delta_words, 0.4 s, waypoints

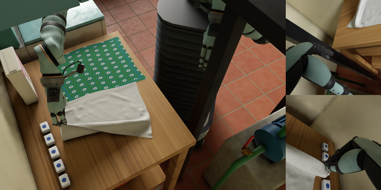R -238 689 372, 1 98 -19, 5 -19 -98, 0, tips 11 36 105, 18 40 105, 2 40 106. L 207 638 595, 0 100 0, 28 0 96, 81, tips 13 10 103, 18 -89 104, 3 -89 105. Camera 783, 0 83 56, 100 0 0

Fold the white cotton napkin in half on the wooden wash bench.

R left 30 down 19 away 57 tipaway 2 cw 1t502515494i499493497m502494497 L right 0 tipaway 0
